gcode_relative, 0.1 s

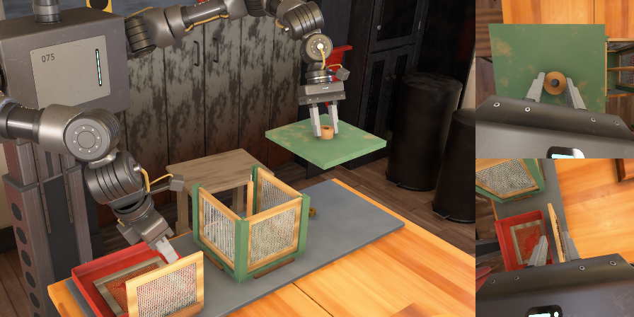R 672 -178 1097, 9 41 -91, 97 -23 0, 30. L 665 381 1162, 38 -20 -91, -47 -88 0, 38. Base. Camera 1292 -702 1714, -58 68 -46, 75 66 2

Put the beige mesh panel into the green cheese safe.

T1 G91 G1 X0.4 Y0.1 Z-10.5
T2 G91 G1 X0.0 Y0.0 Z0.0 A0.0 B0.0 C0.0 S0.0
